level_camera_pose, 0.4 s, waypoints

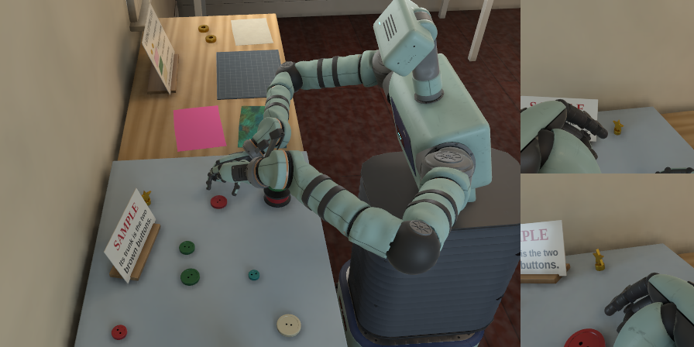R -109 962 1004, -25 62 -75, -95 0 32, 39, tips 13 4 105, 13 74 106, 5 37 62. L -75 812 908, -13 67 73, 98 0 18, 47, tips 13 2 105, 12 -80 105, 5 -36 62. Base. Camera 994, -1 67 74, 100 1 0
R473741501475562425405500532039t500500500i500500500m500500500 L481703477487567573598500518047t500500500i500500500m500500500 B500500500

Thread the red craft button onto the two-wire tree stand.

R471746497475562425405500531039m500499500
